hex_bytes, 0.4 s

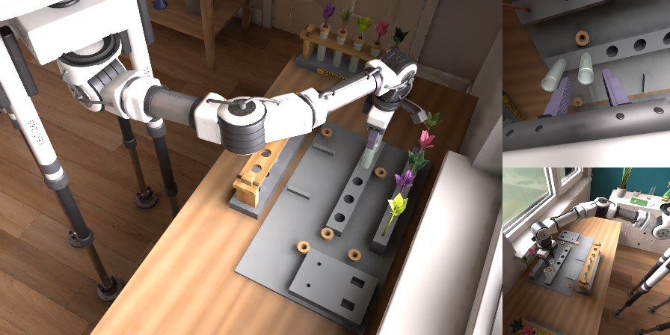R 317 951 811, 0 100 0, -47 0 -88, 48. Base. Camera 1880, 1 80 60, 100 -1 0

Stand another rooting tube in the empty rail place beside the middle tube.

80780590680080080098B800800800
